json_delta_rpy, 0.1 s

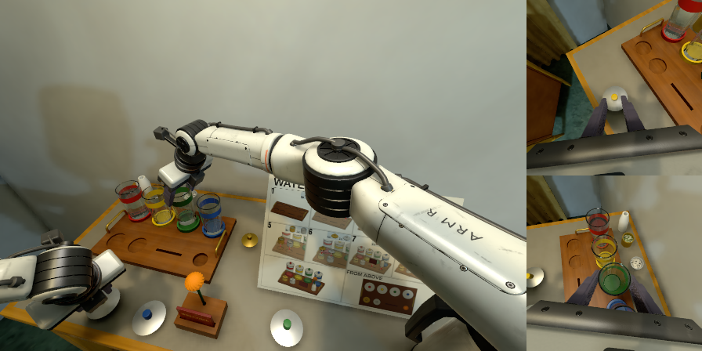R 682 101 150, 38 33 -87, 66 -75 0, 67. L 468 291 67, 35 31 -88, 66 -75 -1, 33. Base. Head -14 38. Camera 154 -21 592, 77 -19 -61, -24 -97 0

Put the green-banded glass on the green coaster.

{"right": {"grip": 0.45}}
